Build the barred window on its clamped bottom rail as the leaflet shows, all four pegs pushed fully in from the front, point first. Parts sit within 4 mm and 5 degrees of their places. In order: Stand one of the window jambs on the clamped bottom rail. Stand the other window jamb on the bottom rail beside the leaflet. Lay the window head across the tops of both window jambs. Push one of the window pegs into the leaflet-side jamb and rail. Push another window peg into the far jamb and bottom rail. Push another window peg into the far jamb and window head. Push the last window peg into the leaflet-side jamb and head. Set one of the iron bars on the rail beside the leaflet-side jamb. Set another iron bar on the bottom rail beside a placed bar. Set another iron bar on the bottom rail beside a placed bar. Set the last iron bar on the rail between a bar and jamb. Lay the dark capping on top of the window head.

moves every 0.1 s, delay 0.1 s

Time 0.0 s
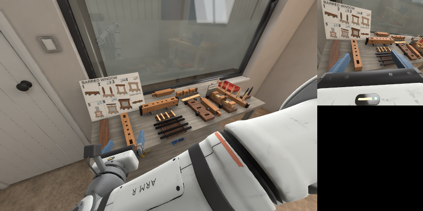C538 R474583310498530595594468512110e554519269

hold
B502500505
B507500517
B514500535
B521501555
R499500499 B526501575
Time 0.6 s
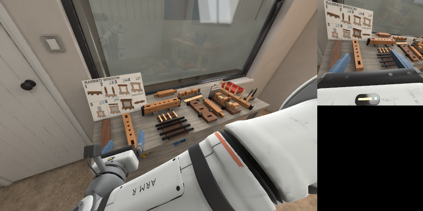C538 R474583310498530595594468512110e555519268

B530501589
B532502601
B533503606
B529501602
B524501595
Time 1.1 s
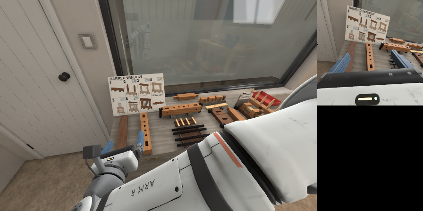C538 R473584309498531595594468512110e555519267

B519502580
B512501562
hold
hold
R500500501
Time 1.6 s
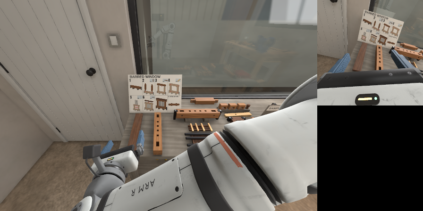C538 R473584309498531595594468512110e554519269

hold
hold
hold
R501500500
hold
hold
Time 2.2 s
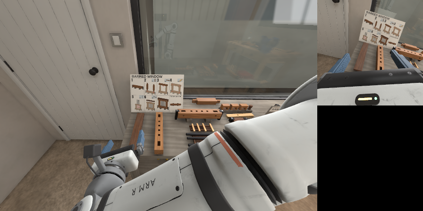C538 R473583310498530595594468512110e554519269

hold
R514503512498508499462 B500500500
R528507525497515499500
R535509532496519499500
R535509530496520499500
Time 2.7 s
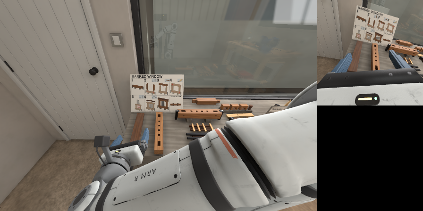C538 R480585316511533594595468501095e555519268

R535509529495520498500
R535509530495520498500
R535508530496520498500
R534508529496520498500
R534508528496520498500
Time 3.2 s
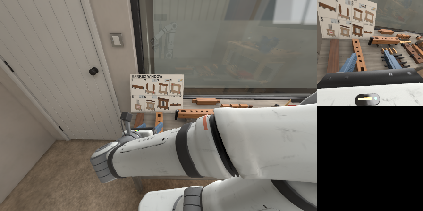C538 R498590331542539582589464471072e551518262

R535509529496520499500
R535509530496520499500
R536509531496519499500
R537509532496519500500
R539509534497520501500
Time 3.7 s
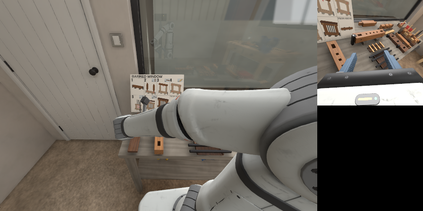C538 R516595346568544559574459446072e539517264

R540510536497520502500
R540511537498520502500
R541511537499519503500
R541511538499518503500
R541510538499517504500
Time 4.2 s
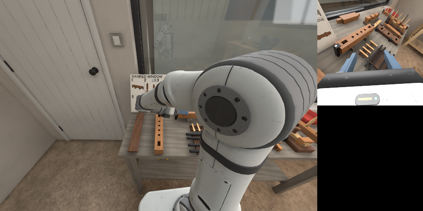C538 R536600365581550531553459425072e529518278

R540511539500517505500
R540511539501516505500
R540511539502515505500
R540511539502514505500
R540511540503513505500
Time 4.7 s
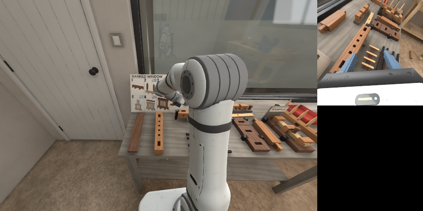C538 R556606384582557507533464413072e527523300

R540511541504512504500
R539511541505511504500
R539511541506510505500
R539511541507509505500
R540510542507508504500
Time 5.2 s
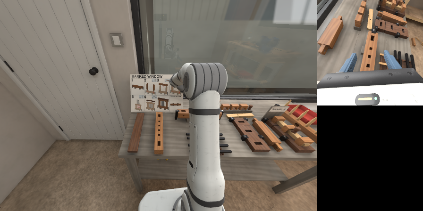C538 R575612405576564495517473405072e533533321

R539511542508507504500
R539511543509506504500
R539511542510506504500
R539511543510506503500
R539512543509506503500
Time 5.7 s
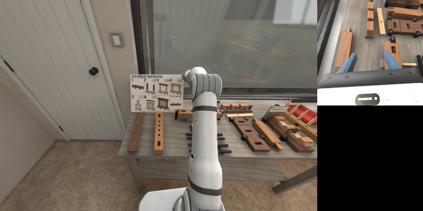C538 R595618426571571495505487401072e543548338

R537513543509505503500
R534517542508505503500
R524524538506503502500
R514529533
R505521521
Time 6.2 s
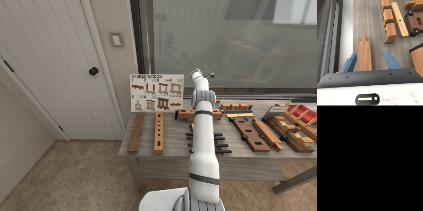C538 R610627446566575498497499400072e554574354

hold
hold
hold
R504516502
R509529503
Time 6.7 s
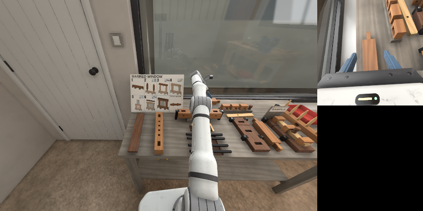C538 R611631450567575498498500400072e555585359

R515535502500501500500
R516528500
R514520499
R509513500
R504506500
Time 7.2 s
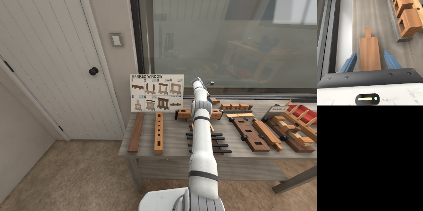C538 R617645451567575498497500400072e558593361

hold
R500500500
R500500500500500500464
R500500500
hold
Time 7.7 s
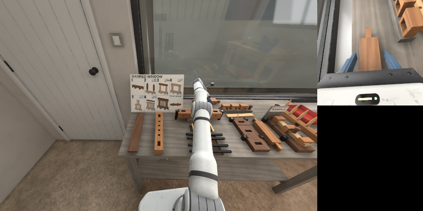C538 R618646451567575498497500400072e559595361

hold
hold
hold
hold
hold
R500477499501501500500
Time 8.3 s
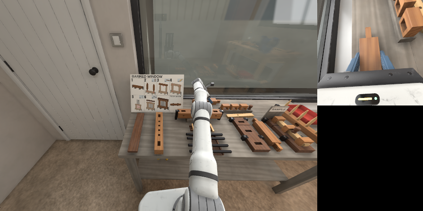C538 R618646451567575498497500400050e559595361

R500457498503503499500
R499454496507507499500
R498472495510511499500
R498485496513514499500
R498487495514515499500
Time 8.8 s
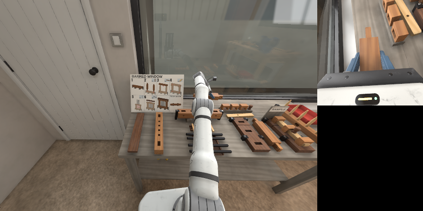C538 R618632449568574498485511402050e558589360

R499488494513515499500
R499489494513514499500
R498490493513514499500
R498488492514514499500
R498489492514514499500
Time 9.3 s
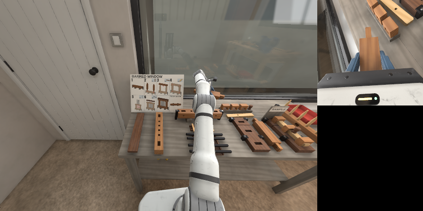C538 R617626447569573497462533414050e557581357

R498489493514514499500
R497490492514514499500
R497490492513514499500
R497489491513514499500
R498490491514514499500
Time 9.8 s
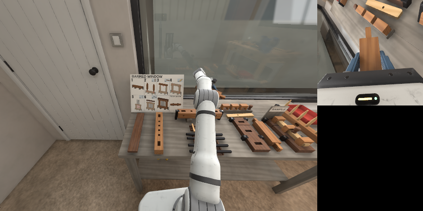C538 R616621443570571497444553437050e556572353

R498490491514514499500
R497490490514514499500
R497491490514514499500
R497491490514514499500
R497491489514514499500
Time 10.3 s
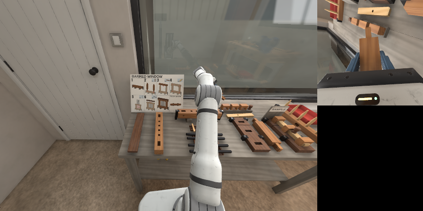C538 R615617438571570497433566467050e555564349

R497491489514514499500
R497491488515514499500
R497491489515513499500
R497492488514513499500
R497492488514513499500
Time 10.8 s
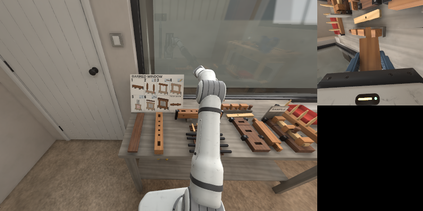C538 R614613432572570497430572502050e553557344

R497493487514514499500
R496492487515514499500
R496492487515514499500
R496493487514513499500
R497493486514513499500
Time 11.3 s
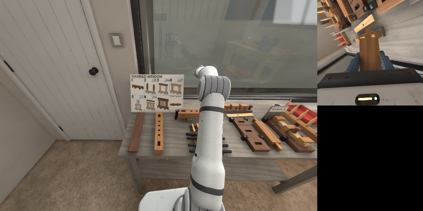C538 R612609426572569497437568536050e552550338

R497493486515513499500
R496493485515513499500
R496494485514513499500
R496495485514513499500
R496495485515513499500
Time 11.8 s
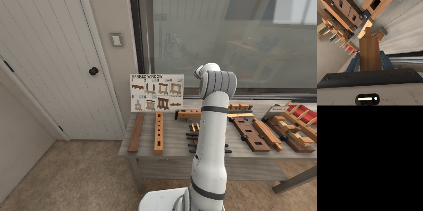C538 R610606419573568497450556566050e550543332

R496494485515513499500
R496494484515513500500
R496495484515514500500
R496496484515514499500
R496496484514513499500
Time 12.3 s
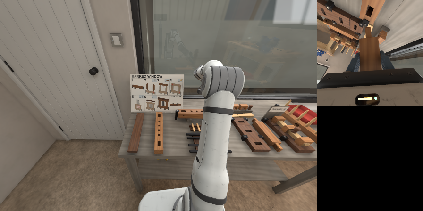C538 R609604411574568498469536588050e549537325

R496496483514513499500
R495496482515513499500
R495497483515513499500
R495498483515512500500
R496500483514512500500
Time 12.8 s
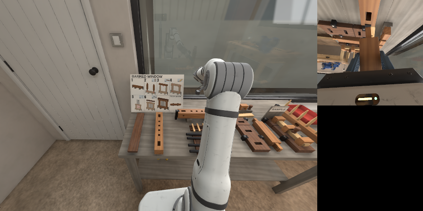C538 R607603402574567498492512599050e547532317

R497512488510509500500
R498524494505505500500
R500521499
R500508499500500499500
hold
